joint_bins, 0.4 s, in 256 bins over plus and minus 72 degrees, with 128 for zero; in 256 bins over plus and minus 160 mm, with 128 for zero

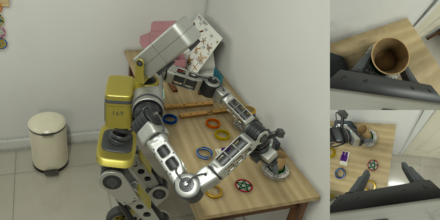R joints 58 59 -30 103 -99 94 -2, 495 -304 1013, 41 28 -87, 57 -82 0, 90. L joints 80 -5 -101 47 -117 44 44, 645 -83 818, 58 -25 -78, -40 -92 0, 75. Torso joints 354. Base. Camera 16 -1391 1947, 7 83 -55, 100 -2 8

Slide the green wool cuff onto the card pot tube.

128 128 128 128 128 128 128 208 128 128 128 128 128 128 128 208 128 128 128 128
